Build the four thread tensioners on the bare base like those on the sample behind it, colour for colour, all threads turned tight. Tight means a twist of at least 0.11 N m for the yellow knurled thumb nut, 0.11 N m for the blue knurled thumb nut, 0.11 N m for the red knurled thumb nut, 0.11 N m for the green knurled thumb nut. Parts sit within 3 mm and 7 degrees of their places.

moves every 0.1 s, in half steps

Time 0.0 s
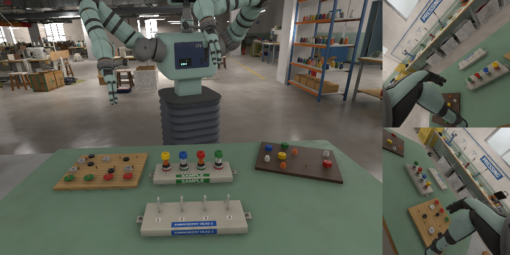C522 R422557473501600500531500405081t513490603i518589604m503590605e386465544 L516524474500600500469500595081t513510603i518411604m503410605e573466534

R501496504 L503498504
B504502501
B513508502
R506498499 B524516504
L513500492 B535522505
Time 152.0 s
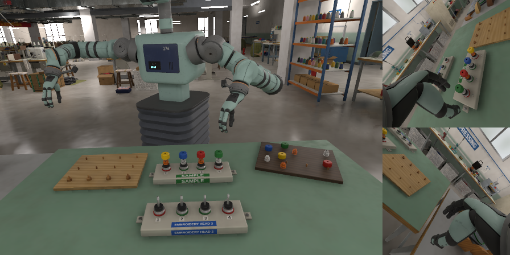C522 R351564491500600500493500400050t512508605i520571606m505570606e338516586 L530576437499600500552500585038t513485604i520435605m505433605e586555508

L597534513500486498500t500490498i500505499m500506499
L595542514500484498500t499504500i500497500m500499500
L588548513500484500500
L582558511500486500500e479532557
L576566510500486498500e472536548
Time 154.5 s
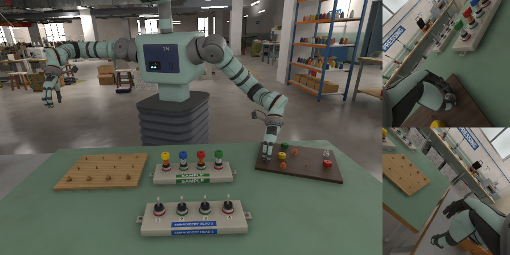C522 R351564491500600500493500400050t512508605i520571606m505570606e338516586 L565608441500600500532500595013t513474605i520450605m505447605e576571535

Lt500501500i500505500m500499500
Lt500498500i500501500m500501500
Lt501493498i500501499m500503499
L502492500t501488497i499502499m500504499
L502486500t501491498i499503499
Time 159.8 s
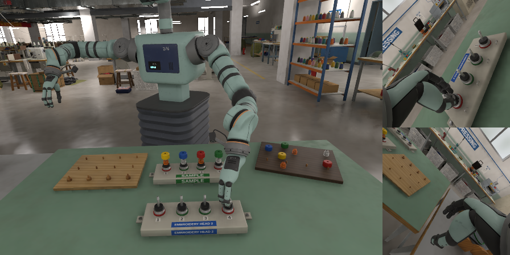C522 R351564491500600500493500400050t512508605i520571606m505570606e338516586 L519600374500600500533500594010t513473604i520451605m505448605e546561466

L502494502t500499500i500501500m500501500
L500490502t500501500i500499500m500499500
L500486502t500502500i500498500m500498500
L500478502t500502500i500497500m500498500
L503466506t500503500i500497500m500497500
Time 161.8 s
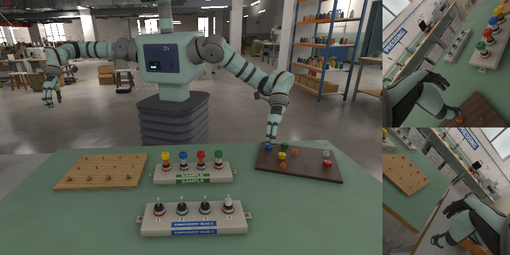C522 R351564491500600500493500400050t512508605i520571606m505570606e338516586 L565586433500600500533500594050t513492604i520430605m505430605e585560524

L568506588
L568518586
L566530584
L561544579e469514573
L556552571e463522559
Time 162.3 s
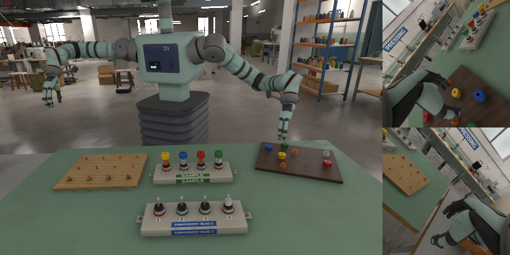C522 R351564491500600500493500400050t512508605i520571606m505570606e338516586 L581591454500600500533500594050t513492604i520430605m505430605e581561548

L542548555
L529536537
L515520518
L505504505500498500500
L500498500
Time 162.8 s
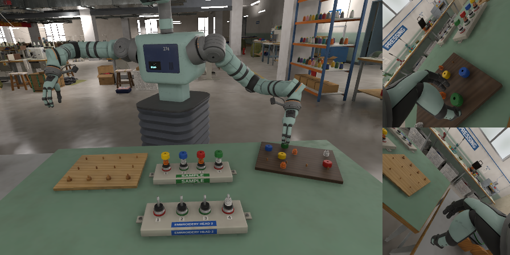C522 R351564491500600500493500400050t512508605i520571606m505570606e338516586 L590601465500600500533500594050t513492604i520430605m505430605e576564554

hold
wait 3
L500496498
hold
hold
hold
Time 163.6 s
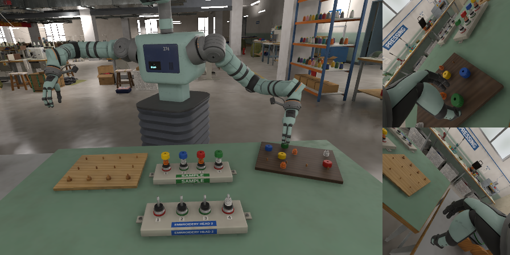C522 R351564491500600500493500400050t512508605i520571606m505570606e338516586 L590601465500600500532500595050t513492604i520430605m505430605e576564554

L500510500t500495500i500505500m500505500
L500522500
L500526500t500495500i500505500m500505500
L500522500t500496500i500505500m500505500
L502514500t500496500i500505500m500505500
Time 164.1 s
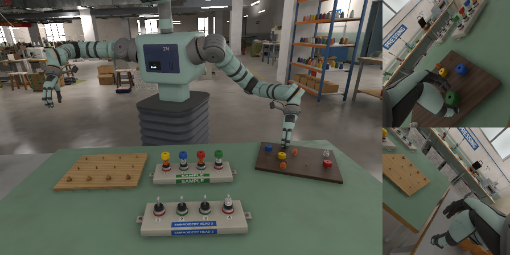C522 R351564491500600500493500400050t512508605i520571606m505570606e338516586 L590607465500600500532500595038t513486605i520436605m505436605e574566553

L502506500t500496500i500505500m500505500
Lt500496500i500505500m500505500
Lt500496500i500505500m500504500
Lt500496500i500505500m500505500
Lt500496500i500505500m500504500
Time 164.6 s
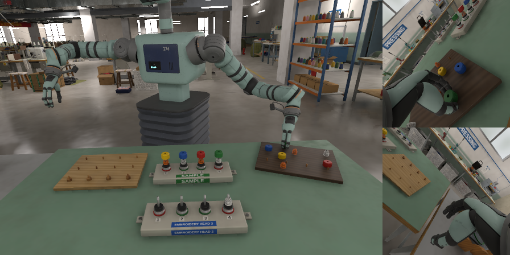C522 R351564491500600500493500400050t512508605i520571606m505570606e338516586 L590608465500600500532500595025t513481605i520444605m505443605e574567553

Lt500498500i500505500m500505500
L500498500t500497499i500501499m500501499
Lt500491498i499502499m500502499
Lt501486496i499503498m500503498
Lt501487497i499505499m500505498
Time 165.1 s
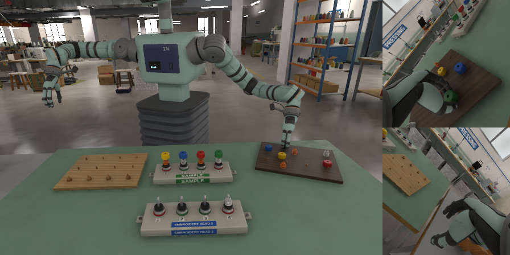C522 R351564491500600500493500400050t512508605i520571606m505570606e338516586 L590608465500600500532500595022t513479604i520445605m506444605e574567553

L500492500i499506499m500506498
L500486500
L500478500
L497466496m499506498
L485444482e521480489
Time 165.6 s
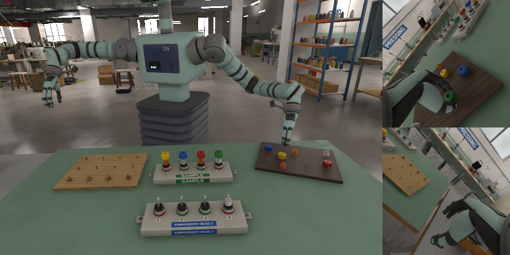C522 R351564491500600500493500400050t512508605i520571606m505570606e338516586 L590603464500600500532500595021t513479604i520445605m506444605e576564554

L471428462e531476474
L456428443e537476457
L449440434
L442458425
L437476420
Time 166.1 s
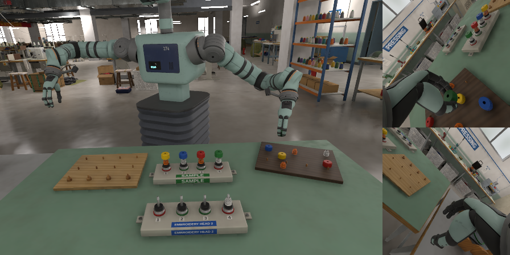C522 R351564491500600500493500400050t512508605i520571606m505570606e338516586 L577587449500600500532499595021t513479604i520445605m505444605e585558540

L437488418e507506414
L437494418e496512410
L437496418e492510408
L435498418e486508409
L435498418e480506408
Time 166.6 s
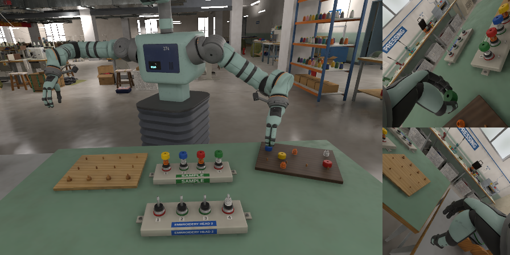C522 R351564491500600500493500400050t512508605i520571606m505570606e338516586 L560586425500600501532499595021t513479604i520445605m505444605e585560515

L437498418e472506409
L437498418e464506410
L435496418498502500500e458506411
L435496418e450504412
L435498420e443504417
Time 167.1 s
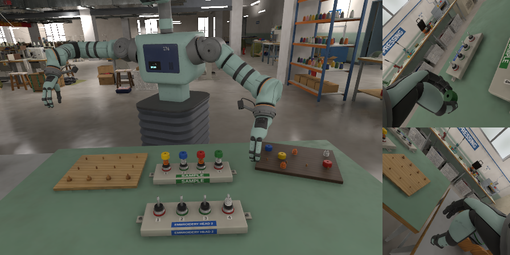C522 R351564491500600500493500400050t512508605i520571606m505570606e338516586 L542586402500600501532499595021t513479604i520445605m505444605e575560490

L435498420e435500420
L435500420e429496421
L435504420e424494425
L435508422
L447512438
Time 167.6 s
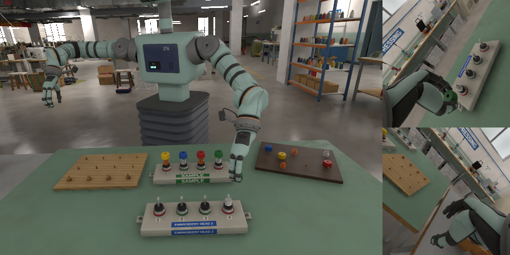C522 R351564491500600500493500400050t512508605i520571606m505570606e338516586 L525587379500600501532499595021t513479604i520445605m505444605e555558469

L462512459
L481506480
L496500497
hold
hold
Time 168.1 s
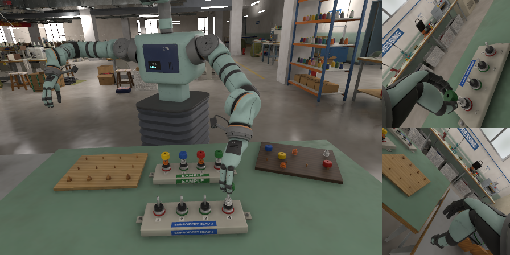C522 R351564491500600500493500400050t512508605i520571606m505570606e338515586 L520589373500600500533500595021t513479604i520445605m505444605e549557464

hold
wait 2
L501498504
hold
hold
L500498502
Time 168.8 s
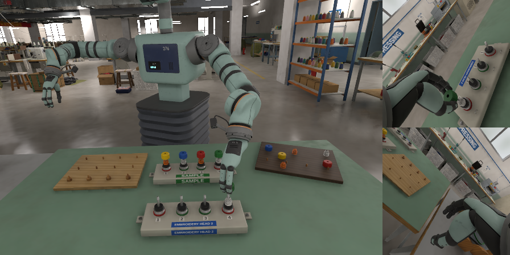C522 R351564491500600500493500400050t512508605i520571606m505570606e338515586 L520589373500600500533500595021t513479604i520445605m505444605e549557464

hold
L500502502
L500508502
L500510502
L500508502
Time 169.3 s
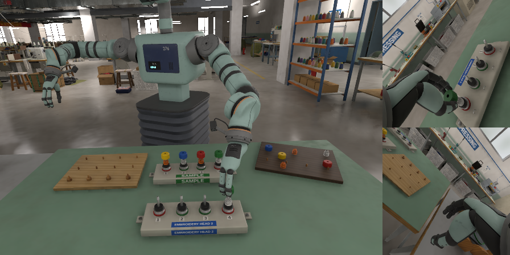C522 R351564491500600500493500400050t512508605i520571606m505570606e338516586 L519591373500600500533500595021t513479604i520445605m505444605e549558465

L500506502
L500504502
L502504502
L502504502
L500502502
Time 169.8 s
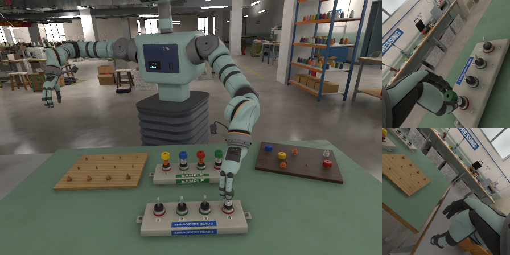C522 R351564491500600500493500400050t512508605i520571606m505570606e338516586 L519593373500600500533500595021t513479604i520445605m505444605e548558465

hold
hold
L487498522500492500500t500495499i500503499m500503499
L475496540500484500500t501500500i500501500m500501500
L484496547502484500500t501504500i500499500m500503499
L504494546502482500500t500506501i500496501m500505499
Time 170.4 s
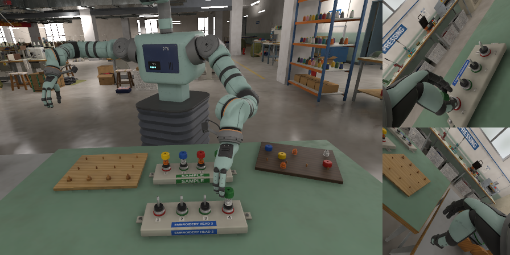C522 R351564490500600500493500400050t512508605i520571606m505570606e338515586 L515593379500600500525500597024t513477604i520446605m506436607e550562469

L529494535500482500500t500505500i500496500m499505498
L549496518500482500500t500504500i500496500m499503498
L556500497502480500500t500506500i500492500m497497499
L545504478502480500500m499491501
L518504469500482500500i500494500m499492501
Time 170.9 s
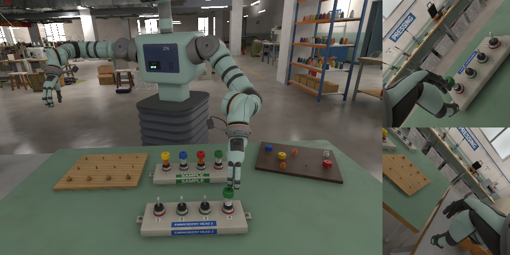C522 R351564491500600500493500400050t512508605i520571606m505570606e338516586 L525592382500600500508500600032t513485604i520443605m505437605e554563472

L490502471500482500500i500491500m500498500
L463500479500482500500i501489501
L446498489500482500500i502490501
L440498504500484500500i503497500
L450494519500484500500i502502500
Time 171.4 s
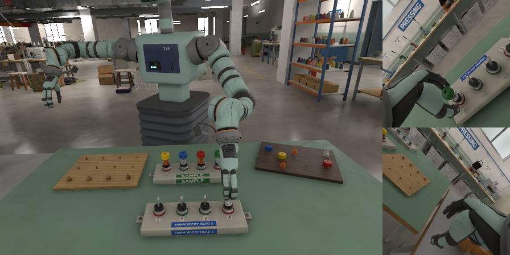C522 R351564490500600500493500400050t512508605i520571606m505570606e338516586 L517593377500600500491500600044t513486604i520430605m504429606e545563467

L474494530500484500500i501504500m501507500
L500496534500484500500i500504500m501510499
L526498531500482500500m499511499
L547498522500480498500i499502500m498510498
L557500505502480498500m497506499
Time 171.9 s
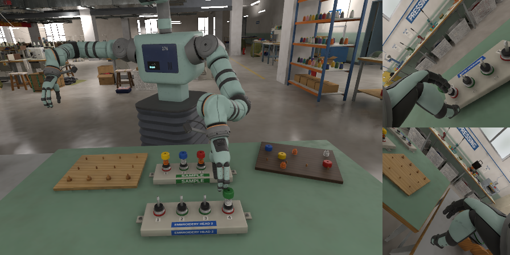C522 R350564491500600500493500400050t512508605i520571606m505570606e338515587 L515593383500600500478500597037t513487604i520435605m508440604e544568471

L547504488502480500500m498499500
L521504473500480500500i500493501m499496501
L491504465500482500500i501491501m499495501
L465502466500482500500i502491501
L446498473500484500500i502492500m500498500
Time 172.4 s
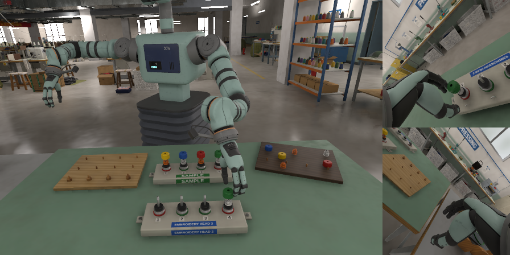C522 R352564491500600500493500400050t512508605i520571606m505570606e338516586 L521593377500600500459500591040t513486604i519431606m505436605e539565466

L444496491500484500500i502500500
L455494510500484500500i501502500
L477494527500484500500i500504500m501508499
L503496538498484500500m500510499
L529498538500488500500m498511499
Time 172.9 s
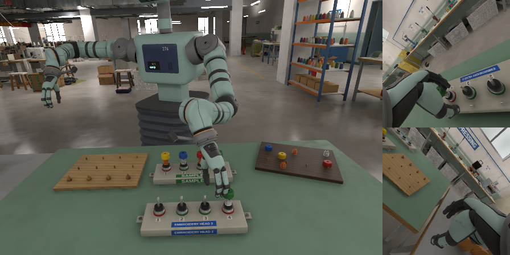C522 R351564490500600500493500400050t512508605i520571606m505570606e338515587 L511594378500600500447500585042t513487604i520434605m508430606e530567466

L551498532m497509499
L554502513m498501500
L548504494m499498500
L529504488i500492501m499496500
Li501491501
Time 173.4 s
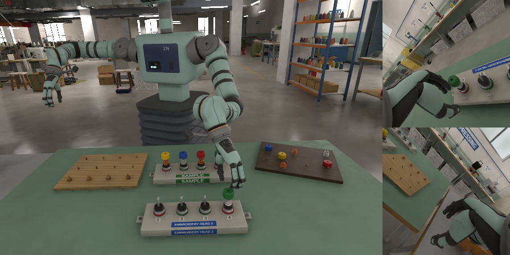C522 R351564491500600500493500400050t512508605i520571606m505570606e338516586 L521593382500600500444500583035t513486604i519439605m505438605e536569469

L500500498500500500500i501493501m500497501
Li501495501
Li501496500
L500496502
L500496498i501499500
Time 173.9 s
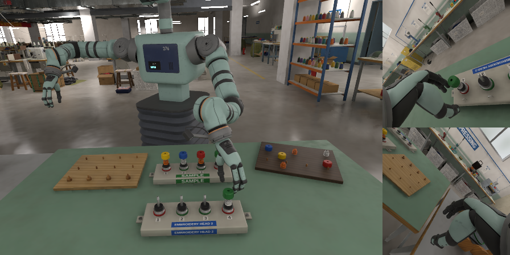C522 R351564491500600500493500400050t512508605i520571606m505570606e338516586 L521594382500600500444500583040t513486604i519432605m505435606e536569469

L496496486i501500500
L491496475
L478496471i502501500
L464496472i502504500
L460496485i502506500
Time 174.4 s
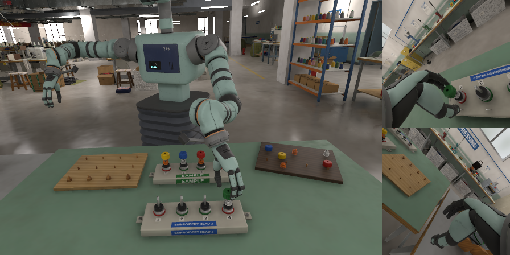C522 R351564490500600500493500400050t512508605i520571606m505570606e338516586 L518594376500600501443500582042t513487604i521431606m505432606e531564464

L459496497i500505499e481492490
L469498512i499502500m500508499e490502501
L483498526m500509498
L503496536m499511497
L517496540m498513497
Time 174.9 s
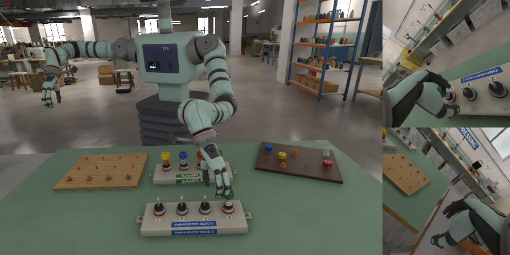C522 R351564490500600500493500400050t512508605i520571606m505570606e338515587 L511594377500600500444500583043t513487604i520435605m508426606e529566465

L508486531500494500500m496517497
L496474519502486498500m493519497
L508470501m494516497
L525480478500494500500m498499501
L539500463m500493502
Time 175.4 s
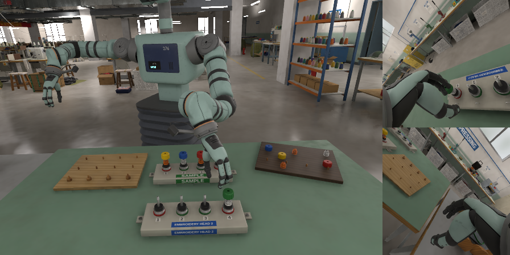C522 R351564492500600500493500400050t512508605i520571606m505570606e338515586 L513589380500600500440500580035t513487604i520436606m505443603e528566464

L547514459
L533522473m501496501
L513526494
L504516503
Lm500499500
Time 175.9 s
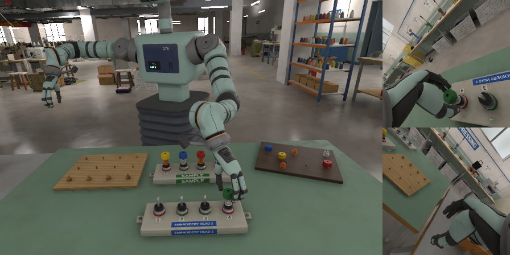C522 R351564491500600500493500400050t512508605i520571606m505570606e338515586 L520595374500600500440500580038t513486604i520436606m506436605e531563462

hold
hold
Lt500498501i500503500m500502500
L502496500t500495501i500506500m500505500
Lt500495500i500506500m500505500
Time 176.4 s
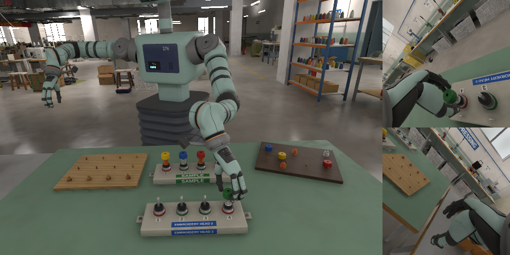C522 R351564491500600500493500400050t512508605i520571606m505570606e338515586 L520595373500600500440500580034t513485605i520438606m506437605e531562462

L502498502t500495500i500506500m500505500
L500498502500502500500t500495500i500506500m500505500
L500498502500504500500t500495500i500506500m500505500
L500498502500506500500t499495500i500501500m500505500
L500498502500514500500t500494499i499505499m500503499
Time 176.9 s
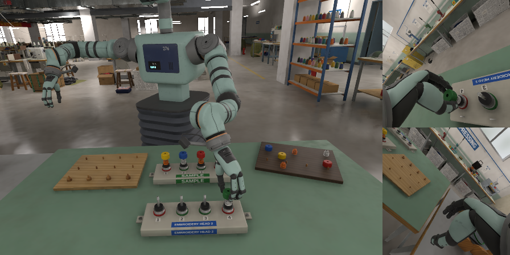C522 R351564491500600500493500400050t512508605i520571606m505570606e338515586 L520595373500600500442500581023t513479605i521444606m506444606e531562462

L501498504500540500500t501481494i498511496m499508496e541500509
L503498504500566502500t502476491i498514495m499511495
L502496502500578502500t501475490i498515495m500512495
L500496502500580502500t500473488i497517494m500513494
L500496502498580502500t499470486i497519493m500514494
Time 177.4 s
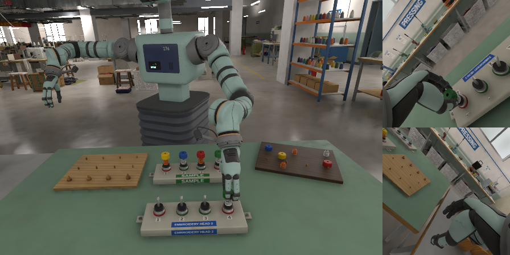C522 R351564491500600500493500400050t512508605i520571606m505570606e338515586 L520595374500600501489499599019t517476604i520444606m504445605e545561465

L498496502498582500500t497471487
L498494502500582500500
L500494502500580500500t494472487
L502494502500582500500
L502494502500576500500t491472487
